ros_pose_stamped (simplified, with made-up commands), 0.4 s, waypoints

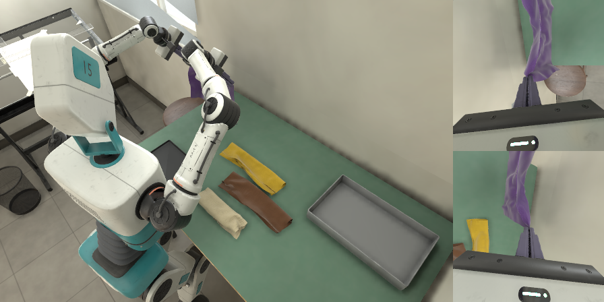R 633 -44 305, 57 -13 -81, 79 -18 59, 3. L 691 215 305, 57 -13 -81, -79 17 -59, 2. Base. Camera -154 -631 1025, 50 41 -76, 56 -82 -7
right_pose: {position: {x: 0.6326, y: -0.0437, z: 0.3046}, orientation: {x: 0.743, y: 0.595, z: 0.193, w: 0.239}}
right_gripper: {position: 0.0026}
left_pose: {position: {x: 0.6912, y: 0.2153, z: 0.3051}, orientation: {x: -0.596, y: 0.742, z: -0.242, w: 0.192}}
left_gripper: {position: 0.0021}
base: {forward: 0.0000, left: 0.0000, turn_left: 0.000}

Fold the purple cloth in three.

right_pose: {position: {x: 0.6343, y: -0.0450, z: 0.3045}, orientation: {x: 0.741, y: 0.595, z: 0.193, w: 0.243}}
right_gripper: {position: 0.0035}
left_pose: {position: {x: 0.6943, y: 0.2157, z: 0.3041}, orientation: {x: -0.594, y: 0.741, z: -0.242, w: 0.196}}
left_gripper: {position: 0.0031}
base: {forward: 0.0001, left: 0.0000, turn_left: 0.000}
